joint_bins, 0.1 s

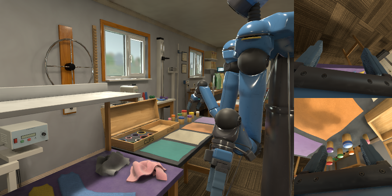R joints 49 2 142 -3 -114 4, 320 -510 174, 29 -41 -87, 82 57 0, 80. L joints 62 -6 134 0 -103 -62, 252 538 95, 20 37 -91, -4 93 37, 94. Torso joints 631. Base. Camera 315 1120 441, 23 -97 -12, -97 -24 -1

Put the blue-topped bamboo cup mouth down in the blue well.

128 128 129 128 128 128 217 129 128 128 129 128 128 255 128 139 112 128
